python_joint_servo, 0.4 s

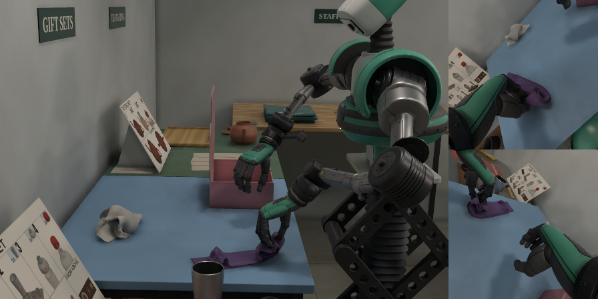R joints 57 74 -89 137 30 -35 40, 340 -107 118, 11 12 -99, 70 70 16, 37, tips 15 21 124, 21 73 125, 4 73 125, -12 74 122, -28 75 109. L joints 23 67 -71 139 1 -64 72, 296 141 52, 2 -1 -100, -98 22 -2, 5, tips 15 -36 126, 22 -57 127, 4 -56 126, -12 -49 122, -28 -50 109. Torso joints 314. Base. Camera 408 1597 644, 1 -97 -23, -100 -2 2
right.servo_j([0.993, 1.290, -1.547, 2.395, 0.515, -0.605, 0.704])
right.gripper.move(0.037)
right.move_thumb(0.015, 0.021, 0.124)
right.move_index(0.021, 0.073, 0.125)
right.move_middle(0.004, 0.073, 0.125)
right.move_ring(-0.012, 0.074, 0.122)
right.move_little(-0.028, 0.075, 0.109)
left.servo_j([0.398, 1.166, -1.236, 2.433, 0.012, -1.110, 1.262])
left.gripper.move(0.005)
left.move_thumb(0.015, -0.036, 0.126)
left.move_index(0.022, -0.057, 0.127)
left.move_middle(0.004, -0.056, 0.126)
left.move_ring(-0.012, -0.049, 0.122)
left.move_little(-0.028, -0.050, 0.109)
torso.move(0.314)
base.move(0.000, 0.000, 0.000)

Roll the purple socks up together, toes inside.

right.servo_j([0.992, 1.290, -1.546, 2.396, 0.513, -0.605, 0.705])
right.move_thumb(0.015, 0.020, 0.125)
right.move_little(-0.028, 0.076, 0.109)
left.servo_j([0.634, 0.934, -1.085, 2.225, 0.724, -1.498, 1.086])
left.gripper.move(0.000)
left.move_thumb(0.017, -0.056, 0.119)
left.move_index(0.020, -0.045, 0.122)
left.move_middle(0.004, -0.050, 0.123)
left.move_ring(-0.012, -0.048, 0.122)
